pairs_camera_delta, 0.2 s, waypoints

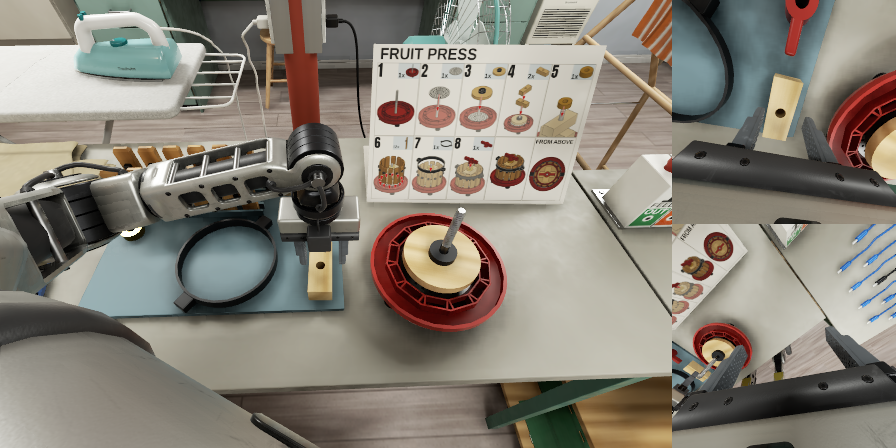R 472 -76 348, 0 62 78, 90 34 -27, 110. L -22 53 542, 1 62 78, 100 -2 0, 53. Base. Head 26 52. Camera 527, 0 -62 -78

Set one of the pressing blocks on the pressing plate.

R: position x=+0 y=+0 z=+0 | L: position x=-4 y=+14 z=+14 rotation rx=+0.1 ry=+0.1 rz=+0.1 | base forward=+0 left=+0 turn_left=+0.0 | head pan=-0.5 tilt=-0.1
